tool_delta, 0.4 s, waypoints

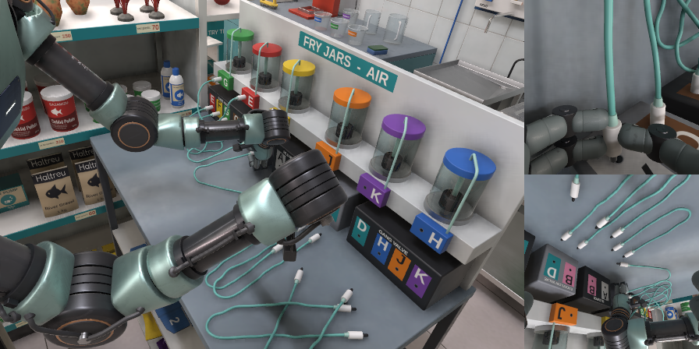R 70 445 505, -1 75 67, -100 0 -2, 126, tips 0 -75 146, 12 74 147, -12 74 147. L 18 628 960, -19 75 63, -28 -66 70, 6, tips 0 13 129, 12 -10 130, -12 -10 130. Base. Camera 1516, 4 59 81, 100 -7 0

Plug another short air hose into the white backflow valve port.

R500501499500500500500i500500500m500500500 L484503498500500500494t500484489i500512492m500515492 B499500500
